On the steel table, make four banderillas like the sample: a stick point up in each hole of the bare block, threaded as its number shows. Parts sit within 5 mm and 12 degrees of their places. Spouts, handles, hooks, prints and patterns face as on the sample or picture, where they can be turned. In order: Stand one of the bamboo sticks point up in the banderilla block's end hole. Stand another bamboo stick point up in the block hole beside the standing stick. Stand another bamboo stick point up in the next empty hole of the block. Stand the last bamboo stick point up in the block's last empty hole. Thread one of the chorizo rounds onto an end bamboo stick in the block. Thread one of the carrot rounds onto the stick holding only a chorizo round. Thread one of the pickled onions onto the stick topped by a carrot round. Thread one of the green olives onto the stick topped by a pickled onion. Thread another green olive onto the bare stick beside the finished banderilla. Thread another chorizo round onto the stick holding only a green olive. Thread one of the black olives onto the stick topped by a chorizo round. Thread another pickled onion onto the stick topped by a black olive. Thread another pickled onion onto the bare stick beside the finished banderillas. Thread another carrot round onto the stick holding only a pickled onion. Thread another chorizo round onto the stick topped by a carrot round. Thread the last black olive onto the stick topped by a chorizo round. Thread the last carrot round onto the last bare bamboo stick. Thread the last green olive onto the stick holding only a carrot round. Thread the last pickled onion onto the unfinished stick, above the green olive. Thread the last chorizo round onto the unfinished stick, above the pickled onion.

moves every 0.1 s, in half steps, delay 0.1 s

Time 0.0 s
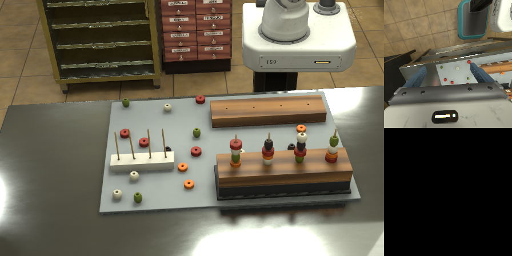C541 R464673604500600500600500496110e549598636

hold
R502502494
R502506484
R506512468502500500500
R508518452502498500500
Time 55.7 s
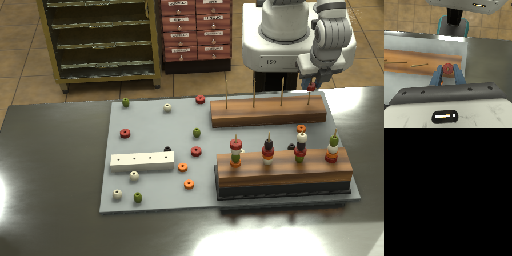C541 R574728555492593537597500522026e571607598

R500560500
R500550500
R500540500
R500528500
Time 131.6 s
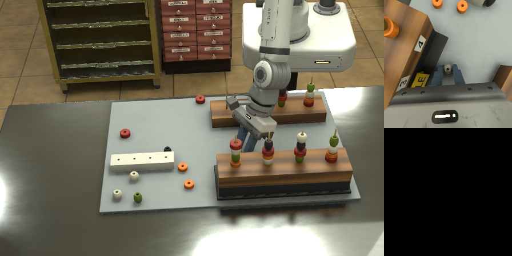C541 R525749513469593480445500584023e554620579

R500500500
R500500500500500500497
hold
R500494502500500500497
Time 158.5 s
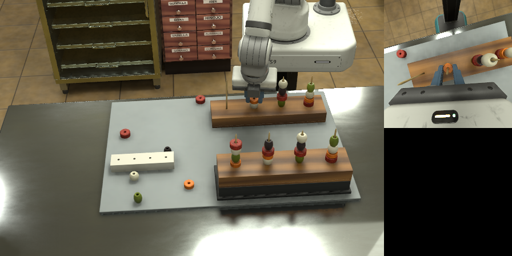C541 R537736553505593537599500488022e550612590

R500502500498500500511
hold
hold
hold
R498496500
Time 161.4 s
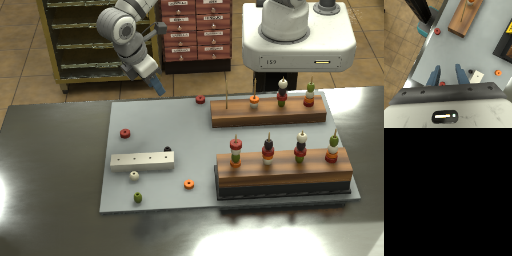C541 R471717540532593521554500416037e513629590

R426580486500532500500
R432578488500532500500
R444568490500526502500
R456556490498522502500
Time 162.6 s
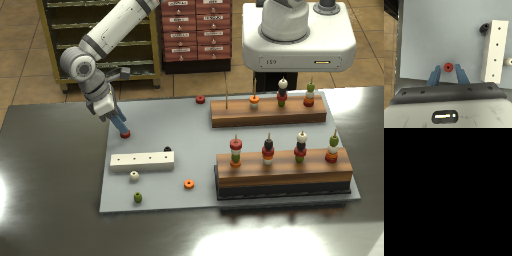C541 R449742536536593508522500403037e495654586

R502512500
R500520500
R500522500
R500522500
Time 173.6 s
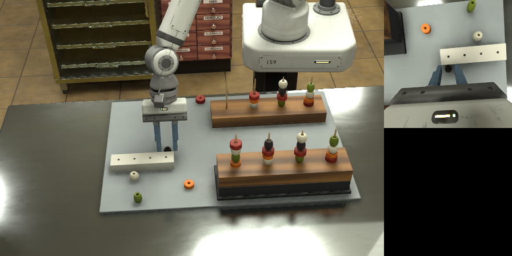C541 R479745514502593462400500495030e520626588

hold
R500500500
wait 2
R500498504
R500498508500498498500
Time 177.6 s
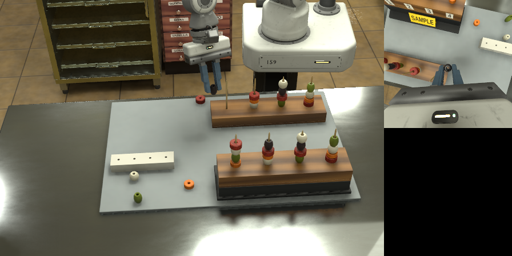C541 R511716542514593465407500462019e545602616

R574466562500480500500
R570476556502482500500
R560490548502484500500
R542502534502488498500
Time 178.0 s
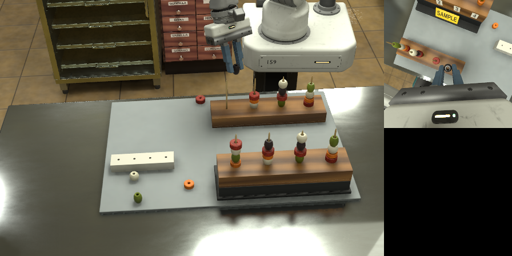C541 R525710554518593467413499450019e556597629

R524514520500492498500
R510514508
R502510502500498500500
hold
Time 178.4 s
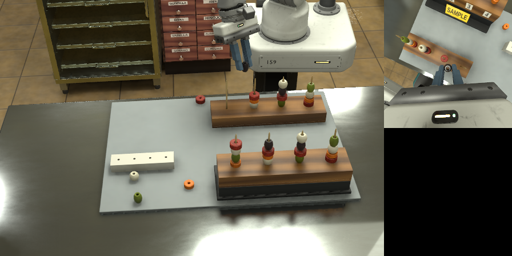C541 R530712557520593468416500446019e559597633

hold
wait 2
R508500496
R516502490
R526506484
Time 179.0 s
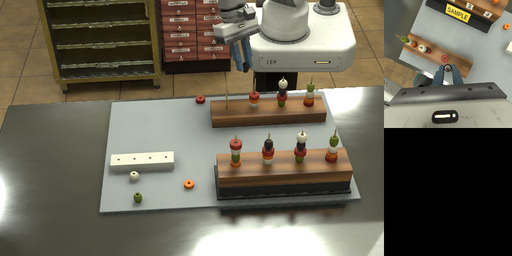C541 R531713557520593468416500446019e559597632

R530508482
R526510486
R518510490
R508512496
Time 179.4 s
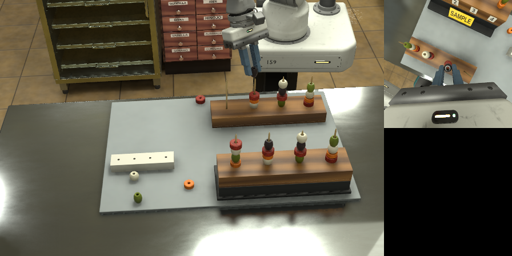C541 R536715554520593468416500446019e559597631

R502514498
R500516500
R500518500
R500522500
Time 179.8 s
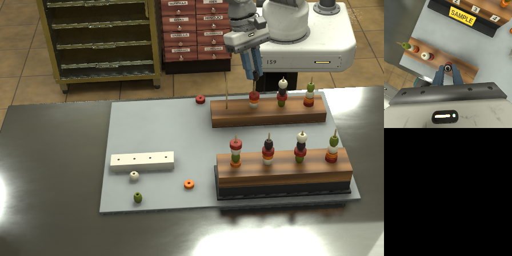C541 R537717553520593468416500446019e558597629

R498528500
R498536500
R498542500
R500540502
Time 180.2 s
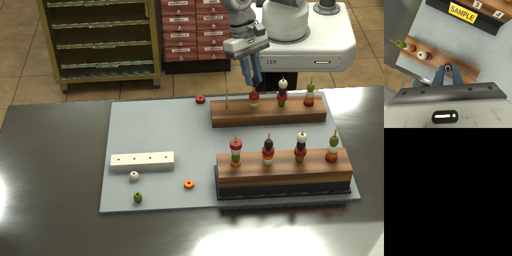C541 R536723553521593468416500446019e556598625

R500534500
R500524500
R500516500
R500510500
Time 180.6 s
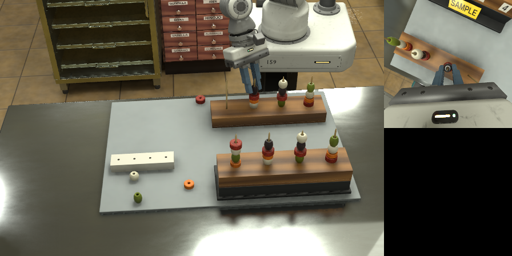C541 R536728553520593468416500446019e552600620

hold
hold
hold
R500502502
R500502502502500500510
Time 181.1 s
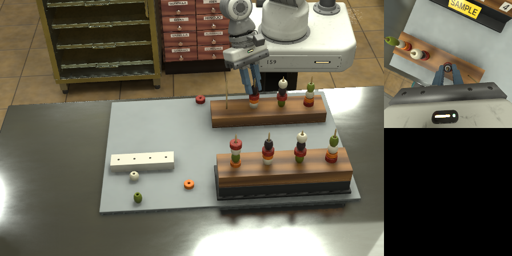C541 R536729553520592468416500446019e552600619

hold
hold
R500500500
R500496500
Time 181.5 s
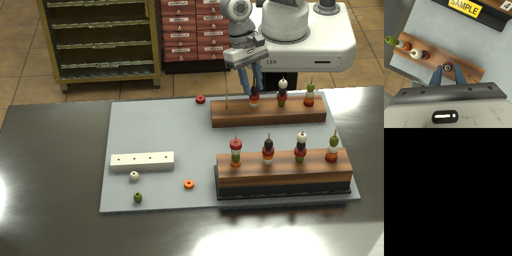C541 R536729553520593469416500446029e552600619

R500488500
R500476500
R500456498
R498436496
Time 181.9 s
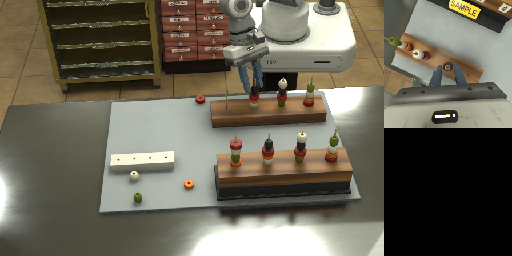C541 R536726553521593469416500446029e553599621

R492416486
R482406474
R468412452
R454430432
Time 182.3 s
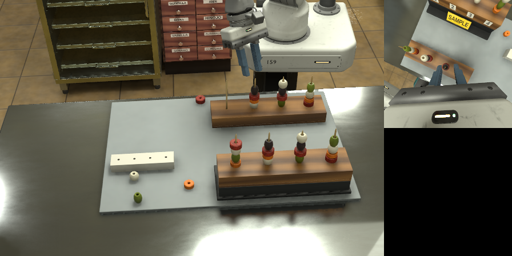C541 R534709550520593469416500446029e558597630

R444466412
R438496404498500500505
R438524404
R440538408
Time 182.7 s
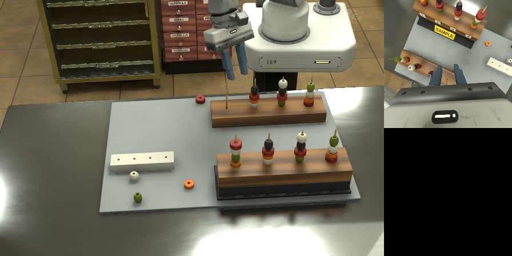C541 R523703533521593469416500446029e553599621

R442550410
R444558412500500500500
R446564414
R448568418
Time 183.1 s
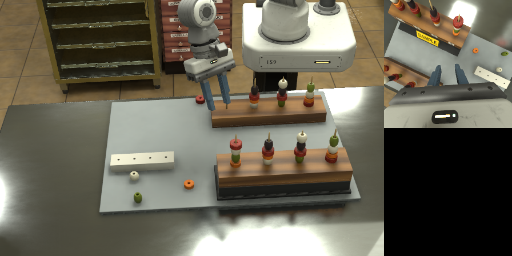C541 R511713515521593469416501446034e541608603

R448570420
R450574424
R452576426
R456574432
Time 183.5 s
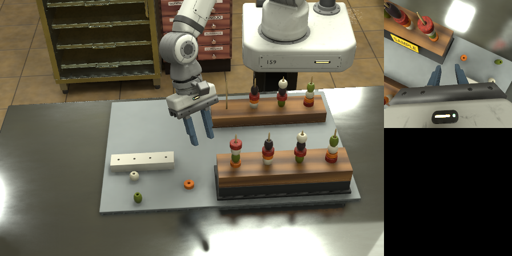C541 R501727499521593469416501446034e531621586

R464566444
R472556458
R482542472
R490528484
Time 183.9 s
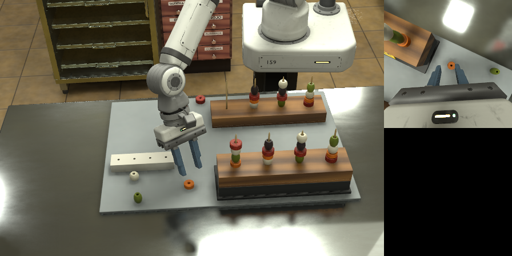C541 R494740489521593469416501446034e524635575

R496514494
hold
R500500500
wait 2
R500506500
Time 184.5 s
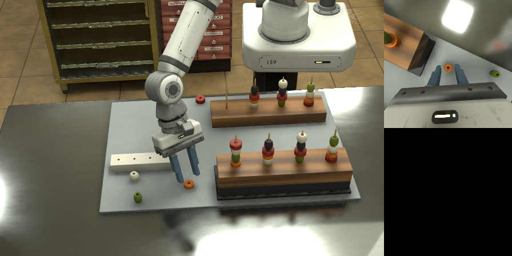C541 R493743487521593469416500446034e522639573

R500512500
R500518500
R500520500
R500518500
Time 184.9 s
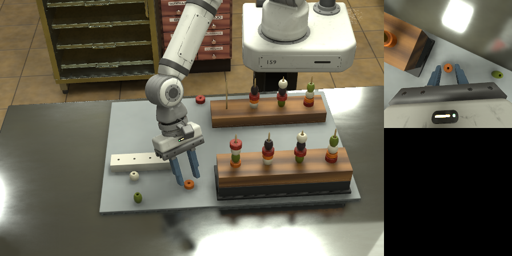C541 R493745487521593469416500446034e522640572

R500516500
R500510500
R502508502
hold
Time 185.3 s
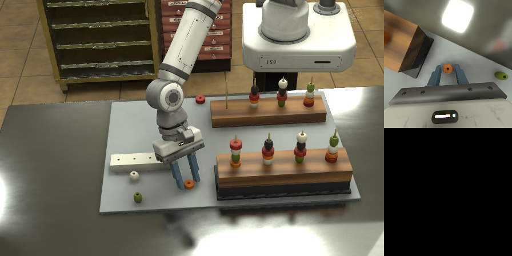C541 R493748487521593469416500446034e521642571

hold
hold
R498498500500500500478
hold
R500500500
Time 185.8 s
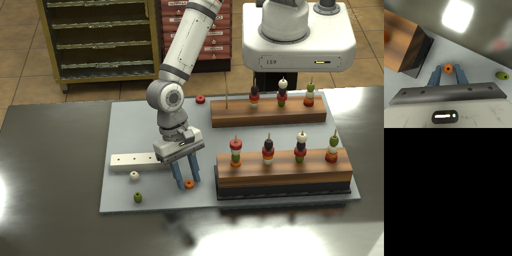C541 R493748487521593469416500446034e521642571

hold
hold
hold
R500494500
R500486502
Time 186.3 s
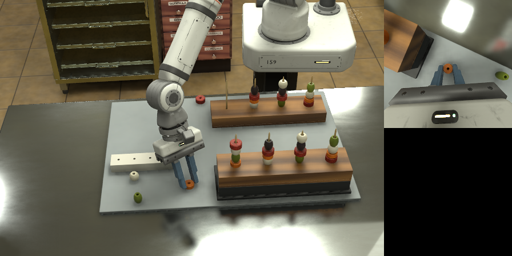C541 R493748487521593469416500446023e521642571

R504472514
R510464532
R516456554
R520450572
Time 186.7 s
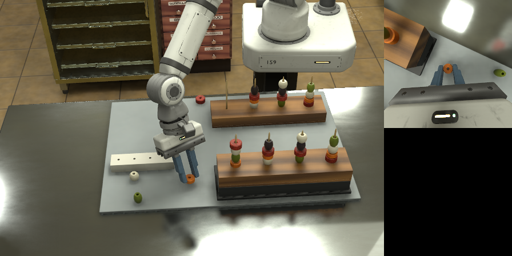C541 R494744490521593468416500446023e522638574

R524446584
R526446592
R528450594
R528450596
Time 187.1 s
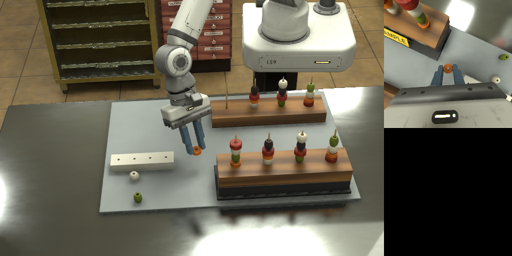C541 R499734506520593468416500446023e527623586

R528452596
R528452596
R528454596
R528454598
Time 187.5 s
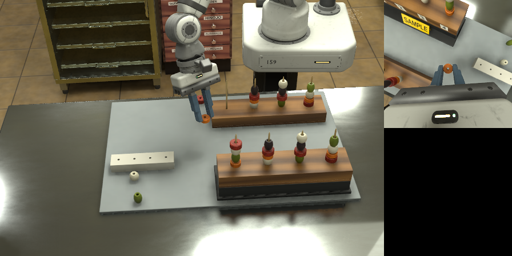C541 R504725525520593468416500446023e535611601

R530458598
R528460596
R524468586
R520474572
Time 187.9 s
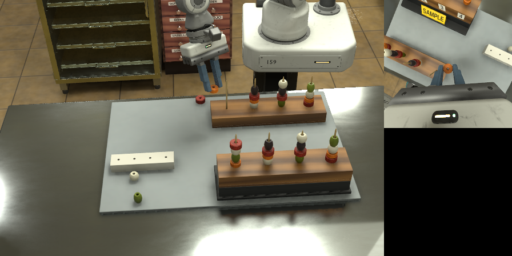C541 R510716544520593468416500446023e544602617

R516484554
R512494536
R506502522
hold
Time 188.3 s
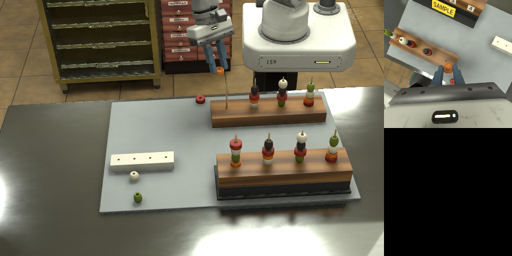C541 R514712556521593468416500446023e550599626

hold
hold
hold
hold
R506500494
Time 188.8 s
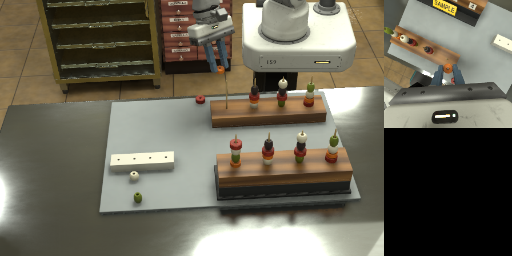C541 R514713557521593469416500446023e551599627

R512502488
R518506480
R520508478
R516510480
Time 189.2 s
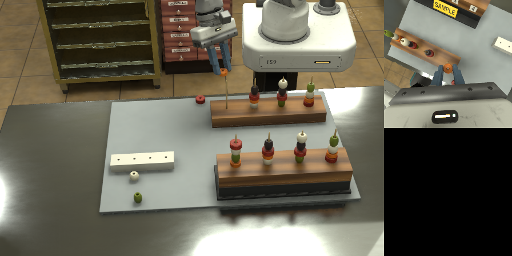C541 R516714554521593469416500446023e551599626

R510510486
R504512494
R502514498
R500516500
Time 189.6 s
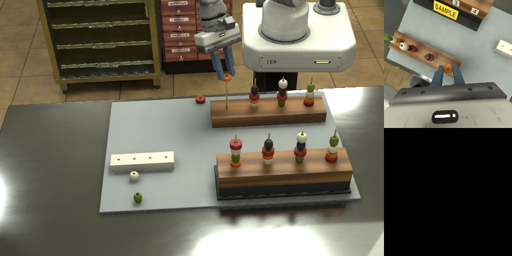C541 R518716552521593469416500446023e550599623

R500518500
R500524502
R500534502
R500546500
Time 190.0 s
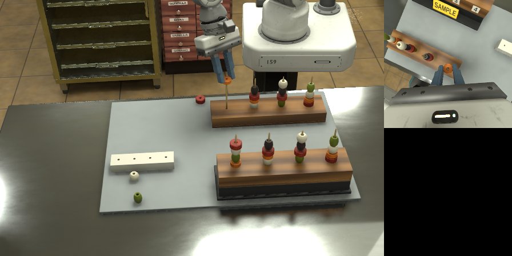C541 R518719552521592468416500446022e549600622

R500554500
R500564500
R500568500
R500568500
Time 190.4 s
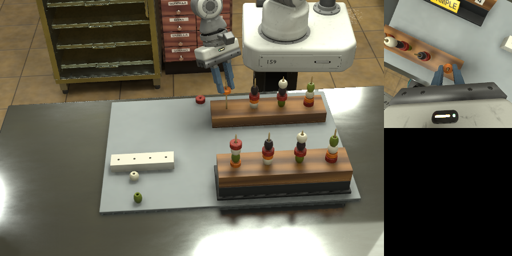C541 R518728552521592468416500446022e544602617

R502564502
R502554502
R502544500
R500534500
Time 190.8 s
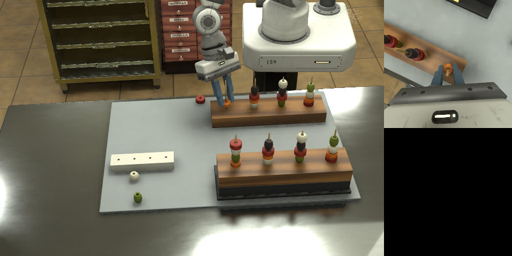C541 R518738552521592468416500446022e538606610

R500524500
R500516500
hold
hold
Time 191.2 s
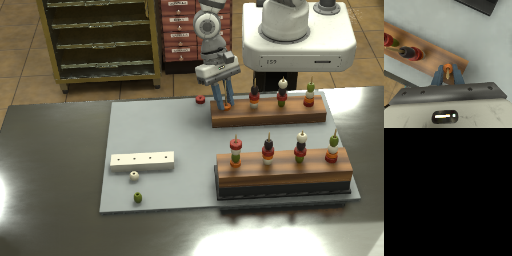C541 R518740552521592468416500446022e536607608

R500506500
R500502500502500502511
hold
hold
hold
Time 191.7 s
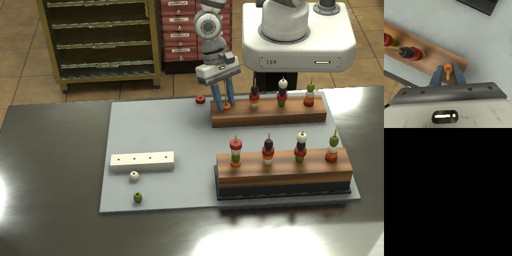C541 R518741552520593469416500446031e537607608

R500498500
R500488500
R500476500
R500456500
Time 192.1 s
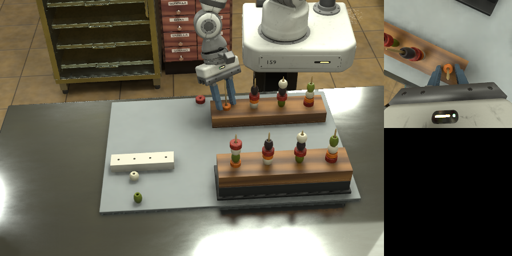C541 R518739552520593469416500446033e537607608

R500438500
R496416496
R494402492
R488392484500502500500
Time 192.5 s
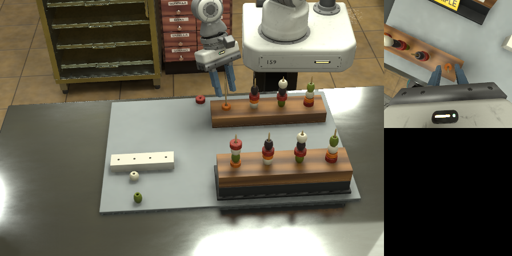C541 R518726551520593469416500446033e543602616

R484392476
R476396464500504498500
R468406452500504498500
R454424436500506500500
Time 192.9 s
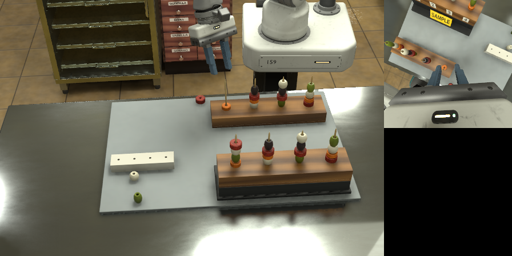C541 R514705546520593468415500447033e551599624

R446444424
R438472412500504500500
R436496408500504500500
R436518408498506500500
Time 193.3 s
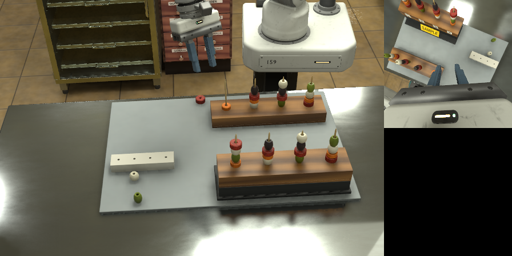C541 R503695531519593468413500450033e546601617

R436530410498506500500
R438542414
R438550416500504500500
R442556418498506500500
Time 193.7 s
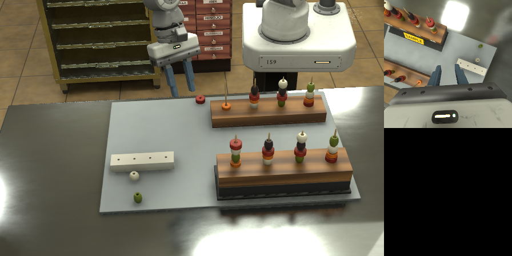C541 R490701513518593467412500453033e534611602

R444560422498506500500
R444566424498506502500
R444570424
R446572426498504502500
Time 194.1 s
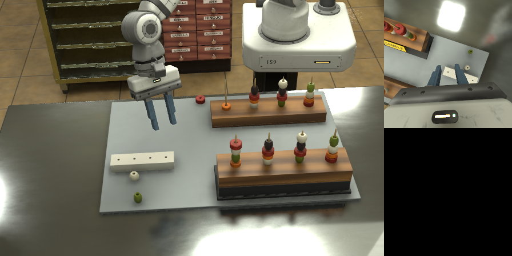C541 R479713497517593467410500456033e523624588

R450574430498506500500
R452576434498506500500
R456574438500506500500
R462566448
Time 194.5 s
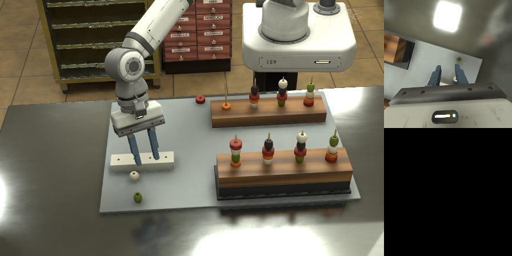C541 R469728483516593466409500459033e514643575

R470556460
R480540474498502502500
R490528486
R496512494498502500500
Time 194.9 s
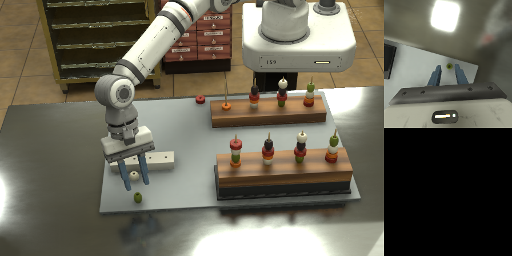C541 R463738476515593466408500460033e509660568

hold
R498500500
R500500500
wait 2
R500508500
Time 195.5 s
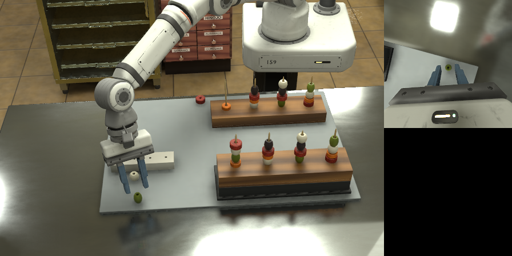C541 R463739475515593465408500461033e508662568

R500516500
R500528500
R500532500
R500532502
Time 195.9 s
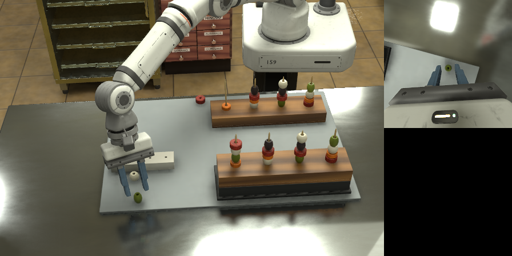C541 R463742475515593465408500461033e508664567

R500526502
R500516500
R500510500
hold
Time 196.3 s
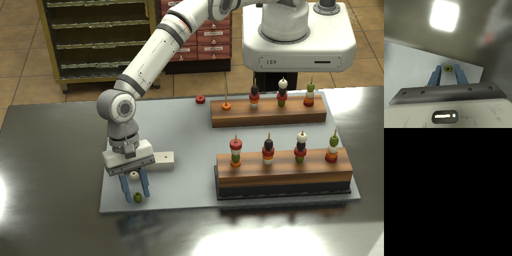C541 R463748475515593465408500461033e508666567

hold
hold
R500500500500500500497
hold
hold
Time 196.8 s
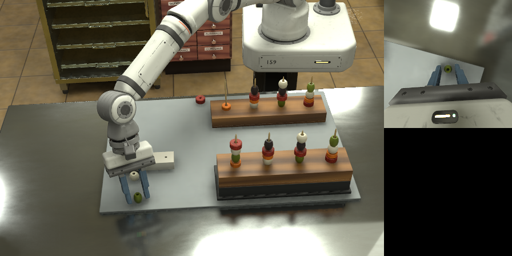C541 R463748475515593465408500461032e508666567

R500498500500500500497
hold
R500498500500500500497
hold
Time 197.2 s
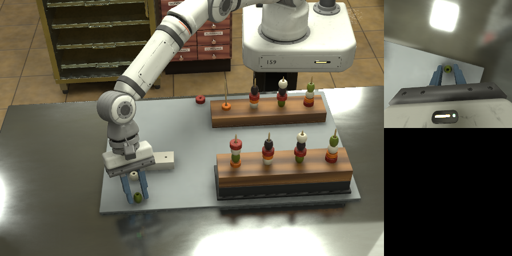C541 R463748475515593465408500461027e508666567

R500500500500500500497
hold
R500500502500500500497
hold
